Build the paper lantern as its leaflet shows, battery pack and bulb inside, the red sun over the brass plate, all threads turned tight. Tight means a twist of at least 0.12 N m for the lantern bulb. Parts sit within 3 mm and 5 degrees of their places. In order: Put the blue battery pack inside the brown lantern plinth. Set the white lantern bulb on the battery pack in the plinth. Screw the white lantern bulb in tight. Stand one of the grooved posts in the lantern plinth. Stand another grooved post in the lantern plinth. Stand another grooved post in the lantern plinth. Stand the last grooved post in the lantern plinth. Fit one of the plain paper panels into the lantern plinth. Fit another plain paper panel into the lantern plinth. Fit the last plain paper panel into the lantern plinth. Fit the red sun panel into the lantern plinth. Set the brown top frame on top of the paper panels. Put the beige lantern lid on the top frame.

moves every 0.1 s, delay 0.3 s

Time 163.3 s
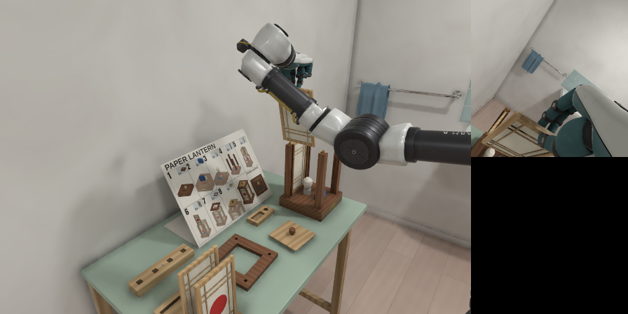C525 R540555485520592532559462571004t515537625i525555626m506556626r490543556l478542551e562567405

R502508500
hold
hold
hold
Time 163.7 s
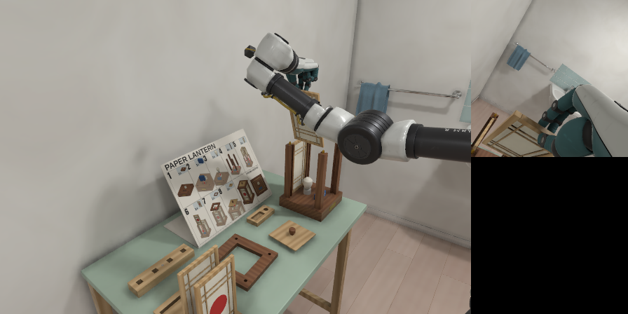C525 R545559491525591533565459564004t516537625i524555626m506556626r490543556l478542551e565566409

hold
R500499497
R498500495
R497501494501500500500
R497501494
R497501494
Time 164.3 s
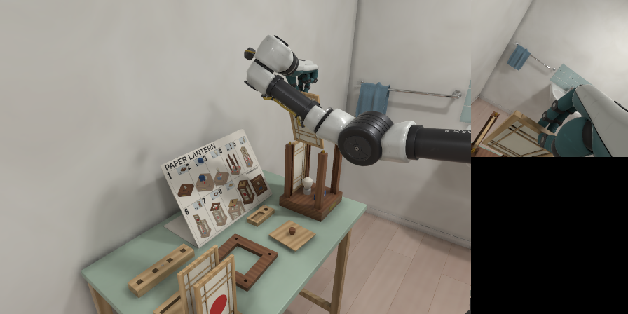C525 R545560491525591533565459565004t516537625i524555626m506556626r490543556l478542551e565567409

R498501494
R498501494
R498501494
R499500494
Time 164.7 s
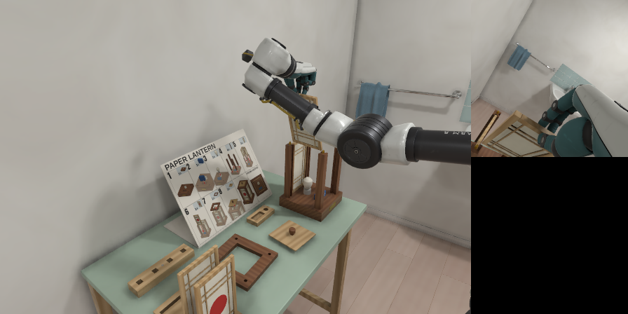C525 R543561489525591533565459564004t516537625i524555626m506556626r490543556l478542551e565568408

R503500497499500501500
R506499500497500502500
R506498502497499501500
R503498501497498500500
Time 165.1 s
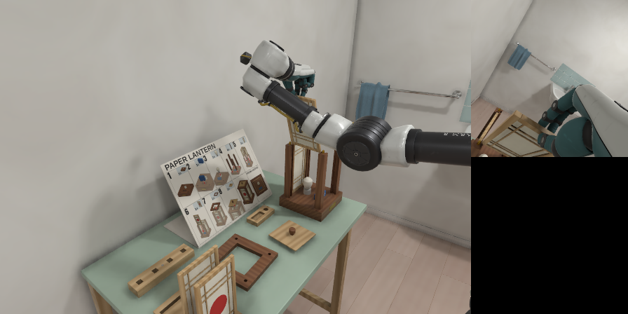C525 R542563488525591533565459564004t516537625i524555626m506556626r490543556l478542551e564569407

R501498500498496499500
R500498499498496499500
R501498501498497500500
R501497503497499500500
